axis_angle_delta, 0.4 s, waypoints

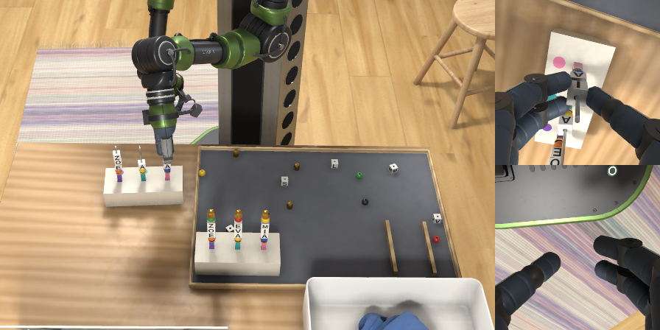R 73 -199 505, 0 0 -100, 100 0 0, 27, tips 0 -23 145, 12 22 147, -12 22 147. L 515 224 949, 0 0 -100, 63 77 0, 10, tips 0 14 145, 12 -13 146, -12 -13 146. Base. Camera 1283 1043 2102, -54 -42 -73, -63 78 2

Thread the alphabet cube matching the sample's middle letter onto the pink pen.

right position: 0.0 0.0 0.0; rotation: -0.99 -0.12 -0.09 0.1; gripper: 2.7; thumb: 0.0 0.0 0.0; index: 0.0 0.0 0.0; middle: 0.0 0.0 0.0
left position: 0.1 0.0 -0.4; rotation: -0.07 -1.00 0.01 0.1; gripper: 1.7; thumb: 0.0 0.4 0.0; index: 0.0 -0.4 0.0; middle: 0.0 -0.4 0.0
base: 0.0 0.0 0.0
